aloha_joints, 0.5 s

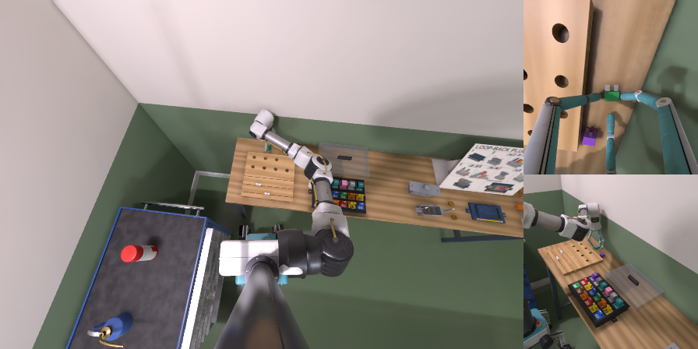R joints 61 12 -74 69 53 -96 79, 650 -77 10, 1 -18 -98, 90 -43 8, 44, tips 0 -28 199, 25 14 200, -24 14 199. Torso joints 470. Base. Camera 36 -6 1113, 36 0 -93, -1 -100 0
[1.058, 0.215, -1.294, 1.211, 0.933, -1.667, 1.384, 0.25, 0.000, -0.028, 0.199, 0.025, 0.014, 0.200, -0.024, 0.014, 0.199, 0.470, 0.000, 0.000, 0.000]

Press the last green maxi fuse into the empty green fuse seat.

[1.054, 0.211, -1.297, 1.199, 0.929, -1.656, 1.379, 0.20, 0.000, -0.024, 0.199, 0.020, 0.012, 0.199, -0.020, 0.011, 0.199, 0.470, 0.000, 0.000, 0.000]
